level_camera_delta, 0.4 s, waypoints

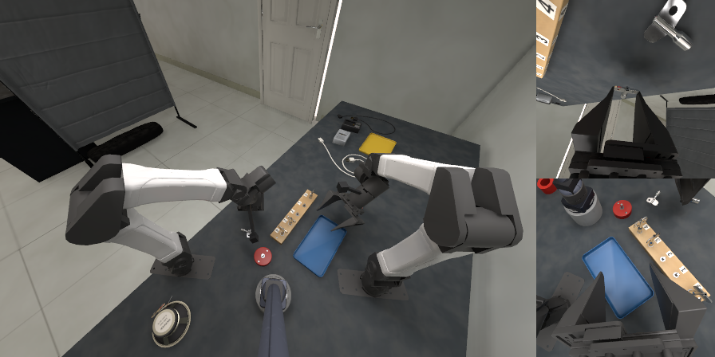R 186 526 278, -64 72 -26, -43 -5 90, 75. L -52 591 356, 9 82 56, -100 8 4, 37. Camera 641, 0 76 65, 100 0 0

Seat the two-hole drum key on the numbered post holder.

R500500500500500500500 L537487498459480483490
